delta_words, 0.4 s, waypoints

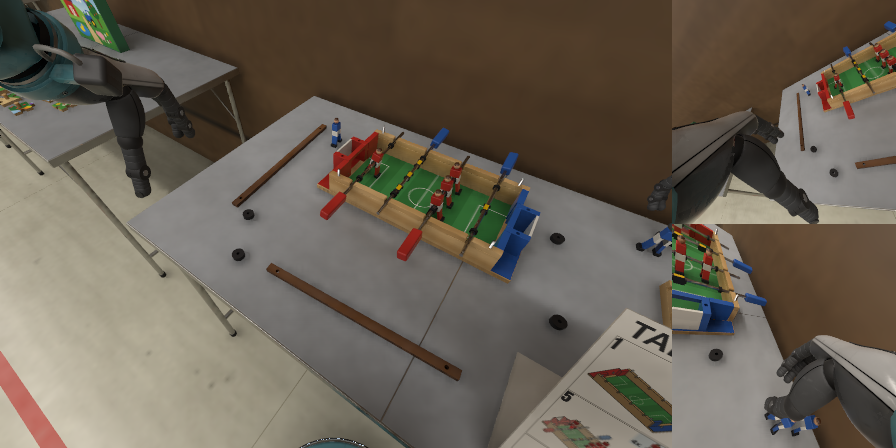R 614 422 368, 0 100 0, -3 0 100, 34, tips 15 22 125, 21 71 125, 4 71 126. L -214 238 306, 0 100 -3, -8 -3 -100, 96, tips 15 12 123, 21 -106 124, 4 -106 125. Base. Camera 557, 0 77 63, 100 0 0

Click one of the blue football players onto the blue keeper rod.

R left 1 open 1t500500500i500500500m499500500 L left 1 B475395504
